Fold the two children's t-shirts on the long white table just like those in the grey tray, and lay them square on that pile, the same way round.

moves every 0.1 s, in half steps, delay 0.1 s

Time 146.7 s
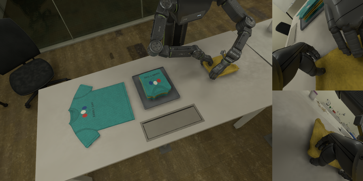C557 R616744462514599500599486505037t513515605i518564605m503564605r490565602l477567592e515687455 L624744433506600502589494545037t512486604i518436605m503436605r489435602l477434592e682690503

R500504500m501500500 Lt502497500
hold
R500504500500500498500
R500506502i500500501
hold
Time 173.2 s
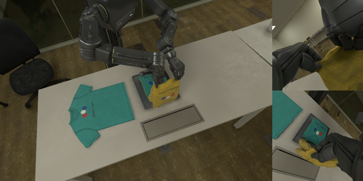C557 R513677371513591461492540591001t515528605i518542605m503540606r489539602l477540592e441609379 L540677380513591461453540578002t507471604i518458606m504456607r488459603l477460592e541656489

R499524506498500500500 L501524506498498500500
R499528506 L501528508
R499530508496500499500 L501530508496500499500
R499532508 L499534510
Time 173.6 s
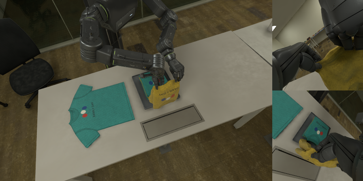C557 R513681371513591460492541591001t515528605i518542605m503540606r489539602l477540592e442611379 L540681380513591460452541578002t507471604i518458606m504456607r488459603l477460592e540658490

R498532512496500499500e506508501 L498534512496500499500
R496532516496500499500e506506501 L496532516496500498500
R493530521494500497500e500502500 L493530521496500498500
R487528537 L489526537494500497500
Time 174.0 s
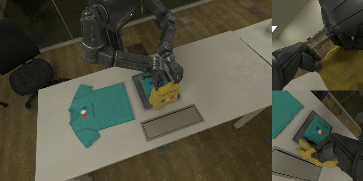C557 R513687372513590459492542590001t515528605i518542605m503540606r489539602l477540592e442613378 L540687382514590459453543577002t507471604i518458606m504456607r488459603l477460592e539662492

R483524550494500497500 L485526553494500499500
R480524564494500499500 L482524564494500499500e513534554
R479524570494500499500 L479526570494500499500e513534558
R476526574494500499500 L476526574494500497500e510534562
